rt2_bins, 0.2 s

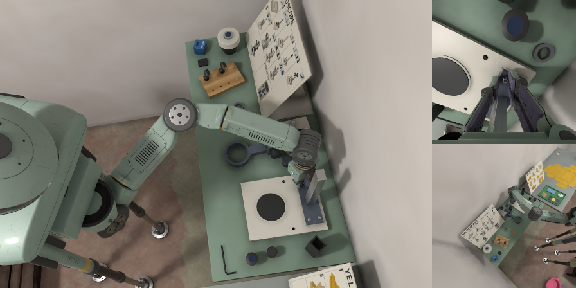R 776 261 52, 4 -9 -100, 70 71 -4, 18. Base. Camera 708 -187 1295, -18 39 -90, 97 21 -10

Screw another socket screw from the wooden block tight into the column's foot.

0 128 128 128 127 134 188 217 128 128 128
